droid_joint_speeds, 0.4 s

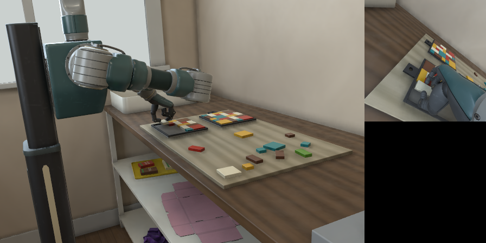R joints 74 -4 -95 108 37 -102 110, 387 212 36, 1 7 -100, 100 -1 1, 11, tips 18 29 107, 18 64 108, 6 45 63, -10 43 56, -22 42 51. Torso joints 643. Base. Camera -97 -1101 400, 38 89 -25, 91 -41 -7

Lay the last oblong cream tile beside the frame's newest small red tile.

[-0.03, 0.00, -0.03, -0.03, -0.04, 0.04, 0.01, 1.00, 0.000, 0.000, 0.000, 0.000, 0.000, 0.000, 0.000, 0.000, 0.000, 0.000, 0.000, 0.000, 0.000, 0.000, 0.000, 0.000, 0.000, 0.000, 0.000]
